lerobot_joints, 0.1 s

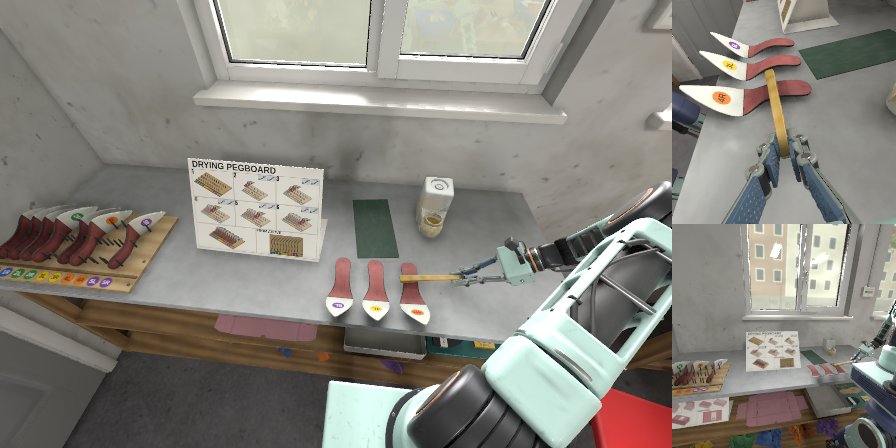R joints 48 70 6 77 30 74 22, 447 -176 44, 1 77 -63, 99 6 9, 13. Torso joints 409. Base. Head 6 49. Camera -2 143 762, 66 7 -75, 10 -99 0
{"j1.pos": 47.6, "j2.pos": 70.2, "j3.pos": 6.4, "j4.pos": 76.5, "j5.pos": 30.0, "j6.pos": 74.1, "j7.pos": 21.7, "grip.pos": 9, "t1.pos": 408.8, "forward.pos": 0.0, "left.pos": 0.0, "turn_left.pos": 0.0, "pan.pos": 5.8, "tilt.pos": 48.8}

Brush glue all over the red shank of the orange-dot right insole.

{"j1.pos": 47.6, "j2.pos": 70.4, "j3.pos": 6.4, "j4.pos": 76.6, "j5.pos": 30.1, "j6.pos": 73.9, "j7.pos": 21.6, "grip.pos": 7, "t1.pos": 408.7, "forward.pos": 0.0, "left.pos": 0.0, "turn_left.pos": 0.0, "pan.pos": 5.6, "tilt.pos": 48.7}
